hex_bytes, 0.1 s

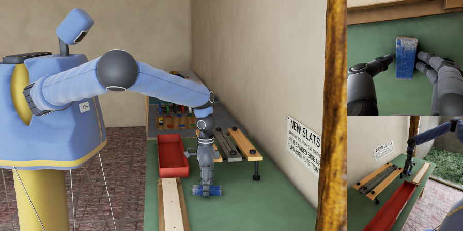R 113 624 1412, 1 100 1, 11 -1 99, 61, tips 0 -42 177, 15 40 178, -15 41 178. Base. Camera 650, -1 23 97, 100 3 0

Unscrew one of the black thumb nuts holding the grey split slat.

8017FF7AA80080080099E800800800800800800800800800800800800
